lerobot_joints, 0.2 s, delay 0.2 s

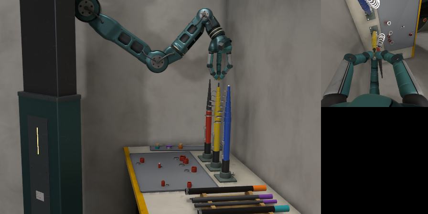R joints 48 48 92 -25 -105 -154, 398 -422 391, 0 0 -100, -3 100 0, 5, tips 0 -11 151, 9 5 151, -10 6 151. Torso joints 734. Base. Camera -1062 -1232 548, 79 59 -17, 61 -80 1
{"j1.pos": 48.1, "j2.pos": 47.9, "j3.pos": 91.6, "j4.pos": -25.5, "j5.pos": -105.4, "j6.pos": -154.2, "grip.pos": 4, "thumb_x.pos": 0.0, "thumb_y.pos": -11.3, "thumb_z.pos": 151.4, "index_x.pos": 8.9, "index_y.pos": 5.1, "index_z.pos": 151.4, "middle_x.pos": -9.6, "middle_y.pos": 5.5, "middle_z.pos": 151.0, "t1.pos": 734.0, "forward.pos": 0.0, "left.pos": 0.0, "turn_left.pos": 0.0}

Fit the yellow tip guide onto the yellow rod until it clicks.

{"j1.pos": 48.1, "j2.pos": 47.4, "j3.pos": 91.7, "j4.pos": -25.4, "j5.pos": -105.1, "j6.pos": -154.0, "grip.pos": 0, "thumb_x.pos": 0.0, "thumb_y.pos": -4.7, "thumb_z.pos": 148.1, "index_x.pos": -0.6, "index_y.pos": 0.0, "index_z.pos": 146.1, "middle_x.pos": -0.9, "middle_y.pos": 0.3, "middle_z.pos": 145.9, "t1.pos": 734.0, "forward.pos": 0.1, "left.pos": 0.0, "turn_left.pos": 0.0}
